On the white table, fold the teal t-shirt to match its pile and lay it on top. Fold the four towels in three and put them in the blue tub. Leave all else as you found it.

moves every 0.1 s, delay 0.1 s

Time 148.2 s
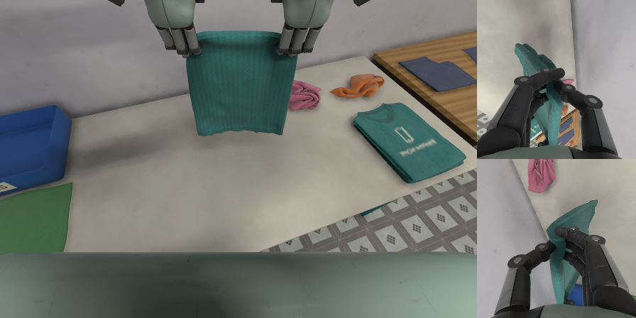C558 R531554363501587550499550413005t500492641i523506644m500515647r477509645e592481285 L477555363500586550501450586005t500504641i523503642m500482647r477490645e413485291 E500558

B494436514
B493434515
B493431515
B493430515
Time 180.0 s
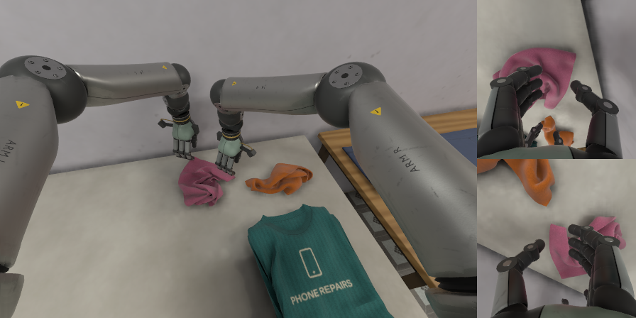C548 R497643375500600500443501418037t500472645i523527647m500527647r477527646e545543323 L458639392500600501532499595046t500533645i523469647m500469647r477469646e432540324 E500548

R492517505500503501500r500499500 L508512507500507500500e523523505
R494515504500503500500 L506511505500506501500e523525503
R497508502 L504507502500504500500
R500502499
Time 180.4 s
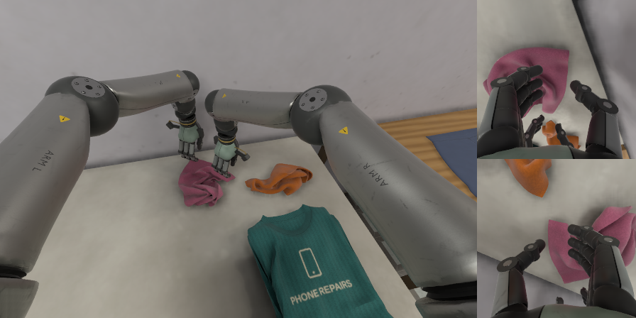C548 R494649378500600500440500420036t500472645i523526647m500526647r477526646e538550322 L461644395500600500540500592045t500532645i523470647m500469647r477470646e439547325 E500548

L500498498500500500500
hold
hold
hold
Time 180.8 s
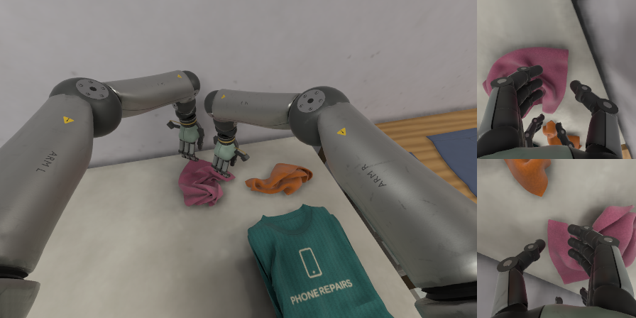C548 R494649378500600500440500420036t500472645i523526647m500526647r477526646e538550322 L460644395500600500540500592045t500532645i523470647m500469647r477470646e439548325 E500548

hold
L500499497
R502499498 L501499496
hold
hold
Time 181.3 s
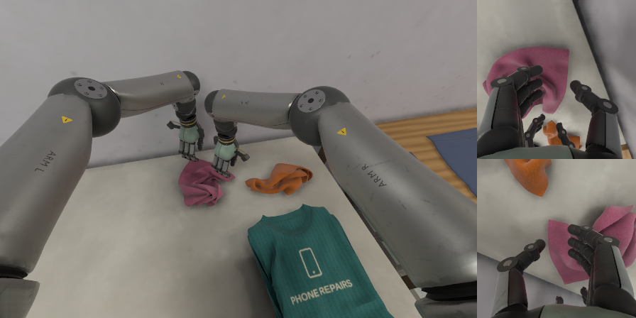C548 R494649378500600500440500420036t500472645i523526647m500526647r477526646e538550322 L461644394500600500540500592045t500532645i523470647m500469647r477470646e439547325 E500548

hold
R501502499500502500500 L499502499500499500500
R500504499500504500500 L498506499500498500500
R500506499500505500500 L498509499500497501500
R500507499500505500500 L499510500500497501500
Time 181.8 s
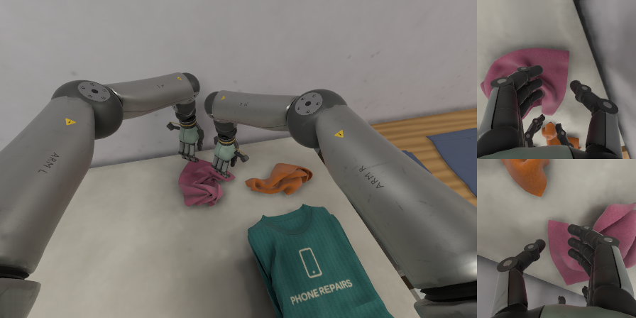C548 R494651378500600500436500423036t500472645i523526647m500526647r477526646e537552322 L460647395500600500538500593045t500532645i523470647m500469647r477470646e440550326 E500548

R500508499500505500500 L499510500500497500500
R500508500500505500500 L499511499501497500500
R500509499500505500500 L498513499501497500500
R500509498500505500500 L498513499500497500500
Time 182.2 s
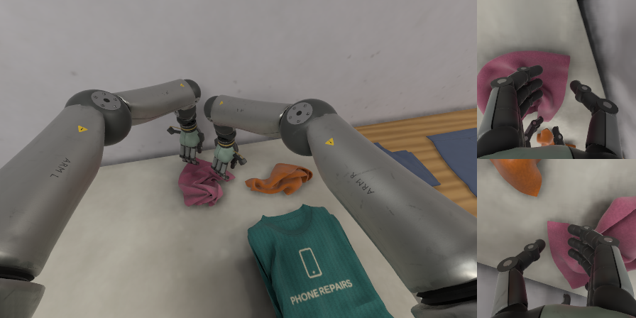C548 R493655379500600499431500428036t500472645i523526647m500526647r477526646e534556321 L459652396500600500534500594045t500532645i523470647m500469647r477470646e442554326 E500548

R501508499 L499513499
R502509499 L500512499
R502508498501501500500 L500512498
R501507498 L501510497
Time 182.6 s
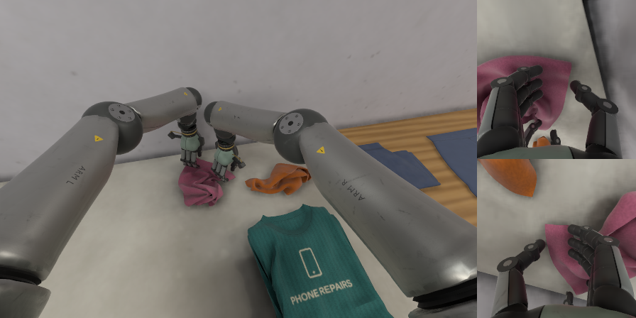C548 R493659379500600500428500430036t500472645i523526647m500526647r477526646e532559320 L459658396500600500532500595045t500532645i523470647m500469647r477470646e446560325 E500548

R501506498 L500508497
R501506497 L499507498
R501506498500500500500r500500501
R502505498
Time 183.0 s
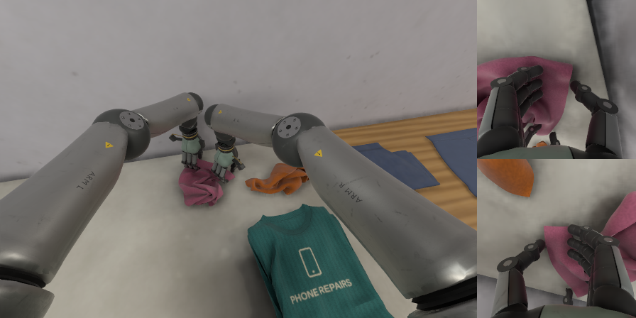C548 R493660380499600500428500430035t500472645i523526647m500525646r477525645e531561320 L458661397500600500532500595045t500532645i523471646m500470647r477470646e448563326 E500548

L500504498
Lm500501500
Rt500502500i500498500m500500501 Lt500498500i500501501m500502500r500501500
Rt500503499 Lt500496499i500501500
R501504498t500509498i500495499m500497500r500498500 L499503497t500489497i500504499m500505499r500505499
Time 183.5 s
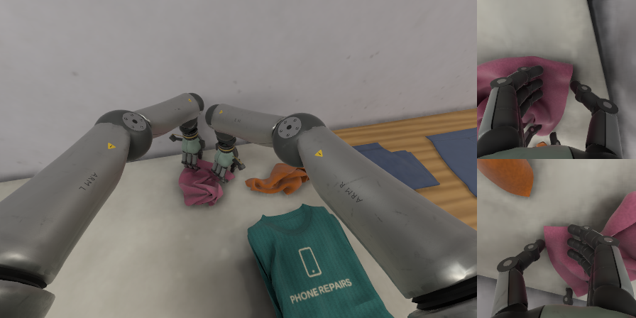C548 R493660380499600500428499430034t500473645i523526647m500525646r477525646e532561320 L458661397499600500532501595043t500531645i523471646m500470646r477470646e448563326 E500548

R501504497t500516495i500492498m500492498r500493499 Lt500481494i500509498m500509498r500510498
Rt500522492i500488497m500488497r500489498 L499503497t500476491i500513498m500513497r500513497
R502504498t500520492i500488497m500488497r500489498 Lt500479492i500512498m500512497r500512497
R502504497t500514495i500491498m500491498r500491499 L500502497t500485495i500511499m500510498r500510498
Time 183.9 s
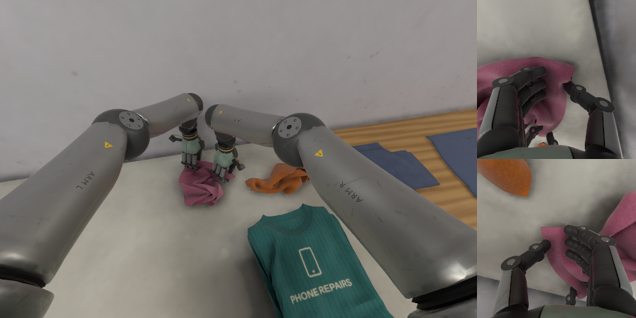C548 R493661380499600500428499430011t500489640i523517645m500517644r477518644e532561320 L458661396499600500532501595016t500513639i523480644m500480644r477480644e446562326 E500548

R502503497t500505499m500494500 L501501496t500494499
R502502497t500501502i500499501m500496501r500498502 Lt500500503i500503502m500504501r500503501
Rt500499502m500497501 L500501497t500504504i500500502m500503501r500500502
R502503497t500498502r500500502 L500501496t500504504m500502501
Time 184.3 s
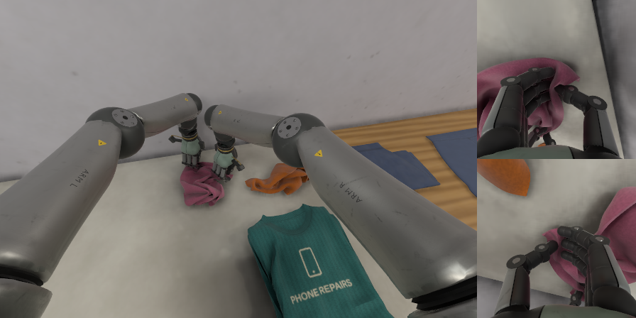C548 R492661379499600500428500430003t500493640i523511644m500514645r477512643e532561320 L458661396500600500532500595004t500506638i523488643m500484644r477487644e445561326 E500548

L500501496t500504503i500499502
R501503497m500498500 L500501496
Rt500501500m500498500r500500501 L500501496
R502503496t500503499i500498500m500497500r500499501 Lt500499500i500499501m500502500r500501500
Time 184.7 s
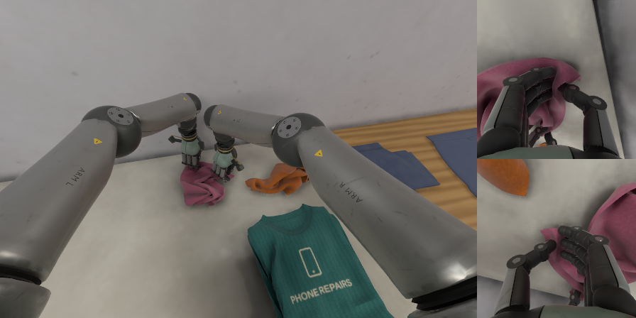C548 R492661379499600500428500430004t500491641i523511645m500513645r477511644e531561320 L458661395500600500532500595007t500510642i523490644m500486645r477487645e443560326 E500548

R501503496t500509497i500495499m500494499r500496500 L500502496t500493498i500501501m500504500r500504500
Rt500513494i500493498m500491498r500494499 L500501495t500489496i500503500m500507499r500506499
Rt500515492i500492497m500490497r500493498 L500501495t500484492i500506499m500510497r500509497
R501503496t500516492i500493498m500489497r500493499 L500502496t500484492i500506499m500511497r500509497
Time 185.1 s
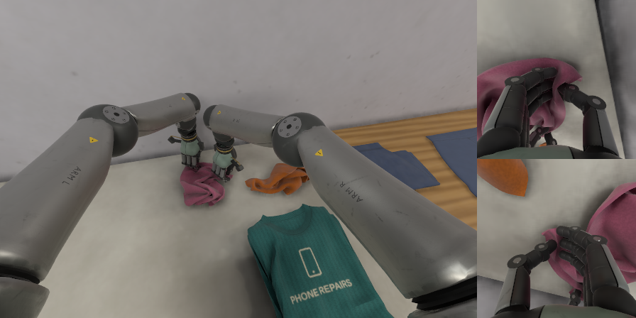C548 R492661379499600500428500430002t500493641i523507644m500512645r477509643e532561320 L458661394500600500532500595003t500508642i523493643m500487645r477490644e441560326 E500548

Rm500488496 L500501496t500484492i500506499m500512496
R501503496r500495499 Lr500506498
Rt500516491i500497499m500487496r500495498 L499501496t500484492i500504499m500513496
R501503496r500495498 Li500504499
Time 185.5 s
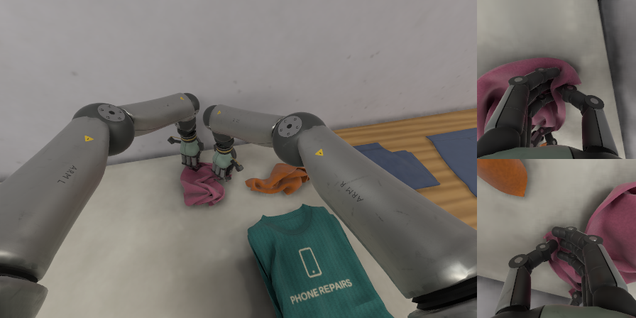C548 R491661378500600500428500430001t500494642i523502642m500513645r477506643e532560320 L458661394500600500532500595002t500506641i523496643m500487646r477495643e440559326 E500548

Lt500484491m500514496r500505499
Rt500516491 Li500504499m500515495
hold
Rr500495499 Lt500483491r500505498
hold
Lm500515495
Rm500486495 Lt500483490i500505498r500505498
Lm500516495
hold
R501499495500499500500 L500497495
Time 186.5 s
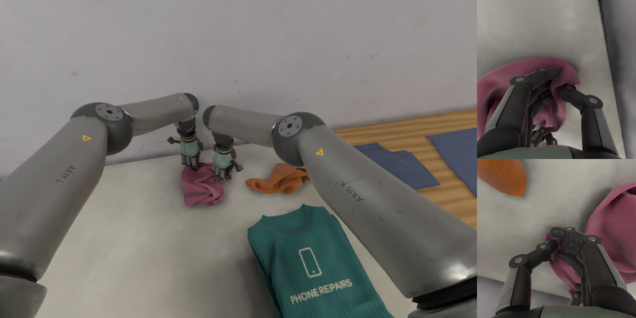C548 R491660378500600500428500430001t500494642i523500642m500513646r477505643e532560320 L457661394500600500532500595001t500506642i523497643m500487647r477497644e440559326 E500548

R501495494500497500500 L499493494
R502490493499496500500t500516491 L499488494500501500500m500516494r500505498
R502485493500496499500t500516491i500499500m500485495 L500484494t500483490
R502482493500496500500r500495498 L500482492500501500500
